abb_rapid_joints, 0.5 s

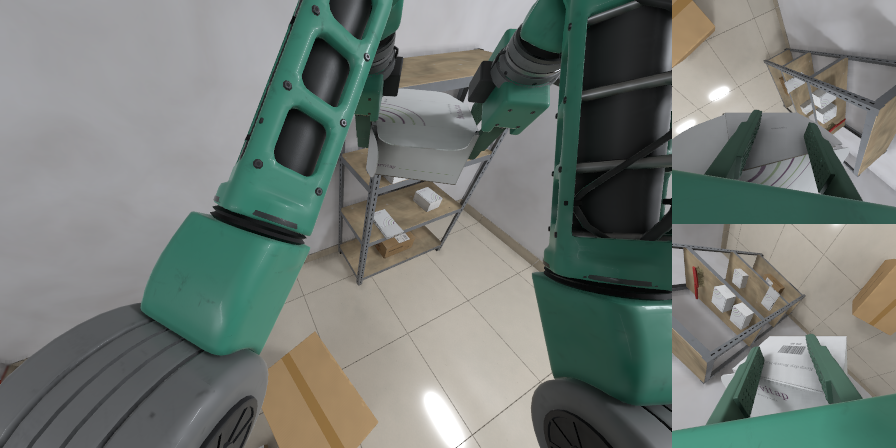R joints -3 55 59 24 50 -143 -22, 655 -234 1575, 47 -9 -88, -85 20 -48, 55. L joints -24 93 6 28 134 122 57, 695 -59 1575, 47 -13 -88, 85 -20 48, 56. Torso joints 537. Base. Head 0 47. Camera 280 0 1760, 68 0 -73, 0 -100 0
T_ROB_R: MoveAbsJ [-2.5,55.4,59.3,23.8,49.5,-143.1,-22.2], vmax, fine, tool0;
T_ROB_R: g_MoveTo 55.2;
T_ROB_L: MoveAbsJ [-24.3,93.1,6.1,27.6,133.9,121.6,57.3], vmax, fine, tool0;
T_ROB_L: g_MoveTo 56.0;
Set_torso [537.2];
Set_base [0.0,0.0,0.0];
Set_head [-0.1,47.1];

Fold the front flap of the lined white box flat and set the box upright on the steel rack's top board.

T_ROB_R: MoveAbsJ [-2.8,54.8,60.3,23.3,50.1,-142.3,-22.4], vmax, fine, tool0;
T_ROB_R: g_MoveTo 54.8;
T_ROB_L: MoveAbsJ [-24.8,92.9,5.3,28.9,134.1,121.9,58.2], vmax, fine, tool0;
T_ROB_L: g_MoveTo 55.6;
Set_torso [549.1];
